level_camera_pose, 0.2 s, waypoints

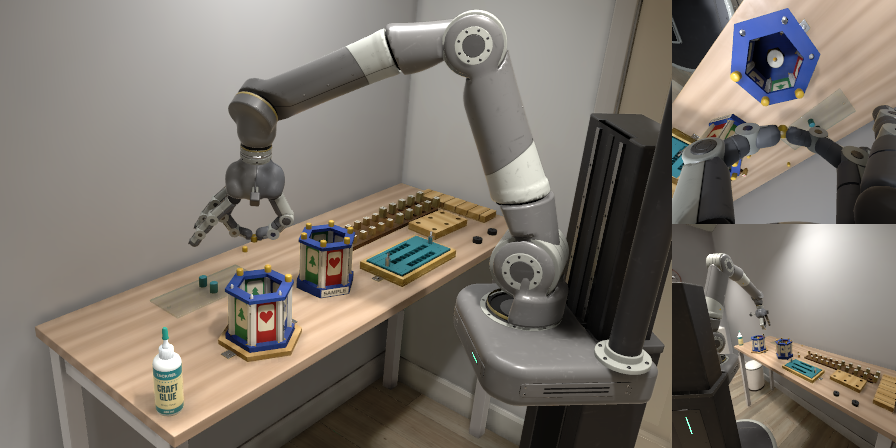R -140 589 1257, -4 99 12, -100 -4 -5, 5, tips 0 -16 158, 30 113 166, 0 12 161, -30 111 167. Base. Camera 788, 2 40 91, 100 -4 0
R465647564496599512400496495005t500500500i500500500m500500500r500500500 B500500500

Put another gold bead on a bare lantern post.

R461641554496599512400496495000t500510495i500495503m500485492r500498502
